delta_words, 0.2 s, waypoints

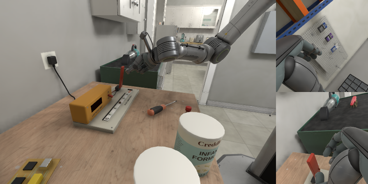R -48 174 636, -76 63 15, 17 -3 99, 24, tips 20 26 128, 20 85 130, 8 51 88, -12 48 78, -25 47 70. L 483 59 -171, -98 -17 6, -2 42 91, 114, tips 18 13 147, 25 -124 148, 5 -124 149, -15 -125 145, -33 -123 122. Camera 315, 1 42 91, 100 -3 0

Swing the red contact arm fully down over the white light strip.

R left 6 up 4 away 11 tipnear 1 cw 5 tipleft 1 close 1t500500501i500499500m500500500r500500501l500500500 L right 0 tipaway 0
